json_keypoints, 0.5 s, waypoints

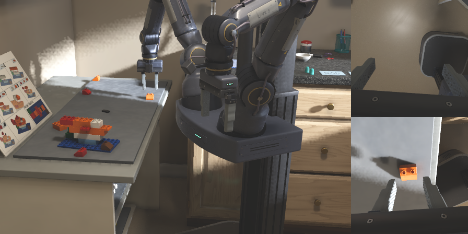R 138 -496 70, 0 0 -100, -90 44 0, 43. L 300 390 242, 0 0 -100, 0 -100 0, 110. Base. Camera 834 1307 632, -39 -85 -34, -91 41 1
{"right": {"points": [138.1, -496.1, 190.3, 166.2, -509.6, 70.1, 109.3, -481.6, 70.4]}, "left": {"points": [300.5, 389.9, 361.7, 300.3, 325.1, 241.6, 300.3, 455.1, 241.7]}, "base": [0.0, 0.0, 0.000]}

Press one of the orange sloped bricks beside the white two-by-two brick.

{"right": {"points": [138.1, -498.8, 156.4, 166.3, -512.2, 36.2, 109.3, -484.3, 36.5]}, "left": {"points": [300.5, 390.1, 361.6, 300.2, 325.2, 241.5, 300.2, 455.2, 241.7]}}
